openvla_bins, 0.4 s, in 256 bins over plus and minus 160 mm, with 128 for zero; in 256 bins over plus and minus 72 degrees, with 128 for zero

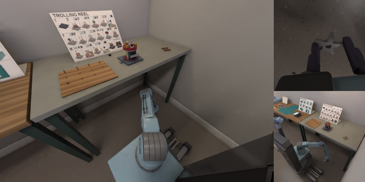R 194 325 1163, 0 71 70, 21 69 -70, 39. Base. Camera 1113, 0 -71 -70

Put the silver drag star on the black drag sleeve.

181 124 89 128 128 128 106 128 128 128
